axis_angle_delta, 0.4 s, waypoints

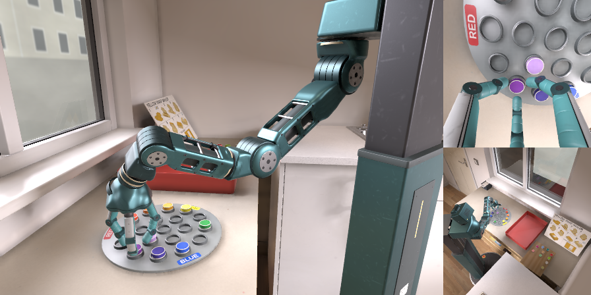R 171 580 859, 0 0 -100, -80 -60 0, 37, tips 0 -27 153, 23 14 153, -23 13 152. Base. Camera -394 735 1239, 79 -55 -27, -58 -82 -1

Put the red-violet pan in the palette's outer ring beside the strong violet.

position: 5.1 -4.3 5.4; rotation: 0.04 -0.01 -1.00 6.2; gripper: 3.7; thumb: 0.0 0.1 0.0; index: 0.0 0.0 0.0; middle: 0.1 0.0 0.0
base: 0.0 0.0 0.0
